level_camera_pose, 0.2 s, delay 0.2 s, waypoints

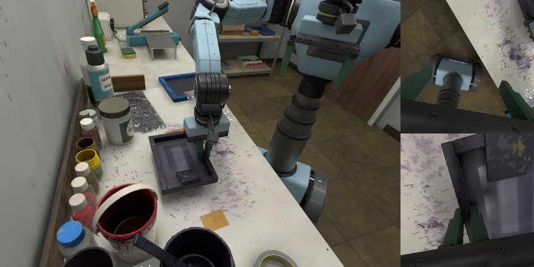R 41 442 446, 0 100 0, -95 0 -32, 13. L 275 206 486, 0 100 0, -89 0 46, 110. Camera 496, 5 63 77, 100 -7 0
R510611362500600500405500468013 L569552372500600500411500546110

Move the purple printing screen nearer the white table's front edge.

R527614363500600500406500465000
